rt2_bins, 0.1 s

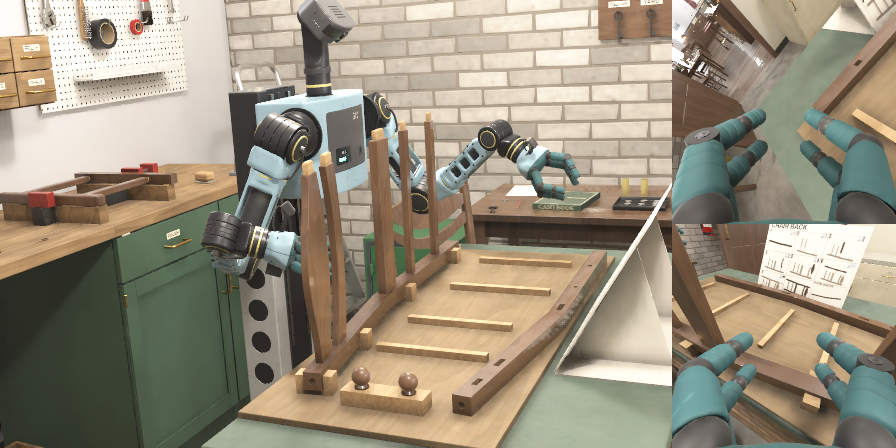R 285 -445 161, 84 42 -34, 47 -88 5, 61, tips 19 -37 131, 19 40 131, -19 41 132, -19 -38 131. L 589 213 190, 83 -17 -53, -50 -63 -59, 36, tips 19 27 130, 19 -25 130, -19 -25 130, -19 25 130. Base. Camera 1023 -1887 599, -44 87 -22, 90 44 -7

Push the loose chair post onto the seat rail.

0 132 134 127 126 132 131 128 128 129 128 128 128 128 128 128 128 128 129 128 131 123 128 140 126 113 134 128 128 128 128 128 128 128 128 128 128 128 128 128 128 128
